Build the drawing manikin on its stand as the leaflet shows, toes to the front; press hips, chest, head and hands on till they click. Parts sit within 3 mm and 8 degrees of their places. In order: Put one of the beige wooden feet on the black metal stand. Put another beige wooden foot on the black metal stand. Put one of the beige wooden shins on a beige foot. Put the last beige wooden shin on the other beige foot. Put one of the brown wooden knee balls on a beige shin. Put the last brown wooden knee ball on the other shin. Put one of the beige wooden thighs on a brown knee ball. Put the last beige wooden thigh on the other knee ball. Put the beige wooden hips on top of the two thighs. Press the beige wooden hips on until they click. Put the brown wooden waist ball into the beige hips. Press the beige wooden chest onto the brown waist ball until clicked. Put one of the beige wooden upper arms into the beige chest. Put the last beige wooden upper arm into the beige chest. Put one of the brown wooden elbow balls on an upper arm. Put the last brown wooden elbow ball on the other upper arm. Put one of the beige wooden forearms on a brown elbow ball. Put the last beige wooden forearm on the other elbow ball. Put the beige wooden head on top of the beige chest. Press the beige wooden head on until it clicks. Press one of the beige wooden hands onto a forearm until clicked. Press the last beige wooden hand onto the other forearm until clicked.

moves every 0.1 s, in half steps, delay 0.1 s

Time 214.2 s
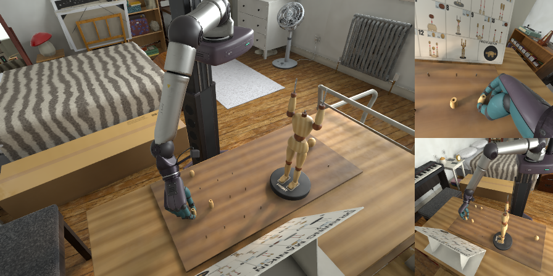C540 R472674361534594498495500400002t515534624i516560625m507544569r490540560l479540555e479553430

hold
R500492503m500500497r500501497l500500498
R500476503
R504452504m500500497l500501499
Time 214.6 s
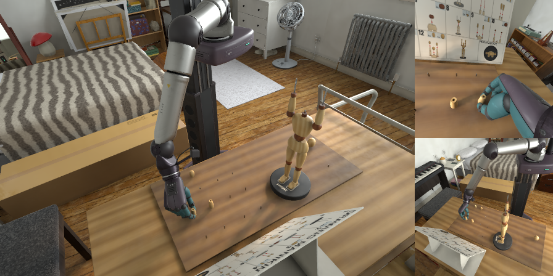C540 R472673361534594498495500400002t515535624i516560625m507544565r490541557l479540552e479552430

R517426508500494500500
R535406515500490500500m500501498r499501499l500501499
R554396524500482500500e529398513
R569392531500478500500e534392520
